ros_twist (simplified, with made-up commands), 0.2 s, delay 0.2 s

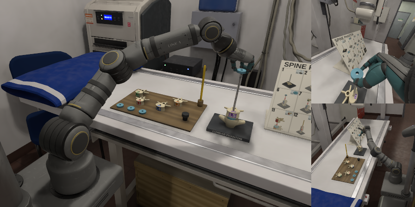R 548 -379 269, 57 -1 -82, -1 -100 1, 19, tips 13 16 104, 12 58 106, 6 38 54. Base. Camera -239 -436 515, 78 41 -47, 47 -88 1

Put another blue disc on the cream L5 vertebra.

twist: {linear: {x: 0.003, y: -0.003, z: -0.063}, angular: {x: 0.00, y: 0.00, z: 0.00}}
gripper: {position: 0.004}
thumb: {thumb_x: 0.000, thumb_y: 0.000, thumb_z: 0.000}
index: {index_x: 0.000, index_y: 0.000, index_z: 0.000}
middle: {middle_x: 0.000, middle_y: 0.000, middle_z: 0.000}
cmd_vel: {linear: {x: 0.000, y: 0.000}, angular: {z: 0.00}}
